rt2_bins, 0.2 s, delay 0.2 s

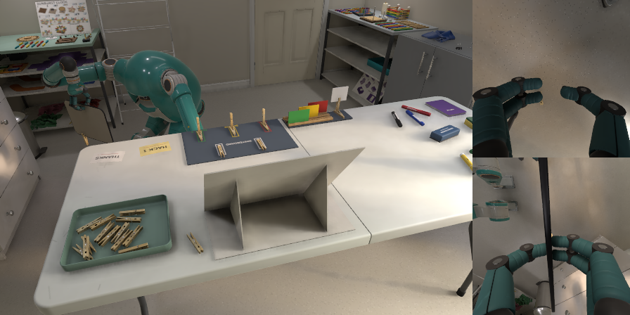R 462 -106 762, -1 0 -100, 100 7 -1, 1, tips 0 -11 129, 12 7 130, -12 7 131. L 329 217 214, -1 0 -100, -86 51 1, 25, tips 0 22 129, 12 -20 130, -12 -20 131. Base. Camera 1310 1354 1451, -70 -44 -57, -52 86 -3

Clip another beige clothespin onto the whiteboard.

0 128 128 115 128 128 128 255 128 128 128 128 128 128 128 128 128 128 128 114 128 128 128 204 128 128 128 128 128 128 128 128 128 128 128 128
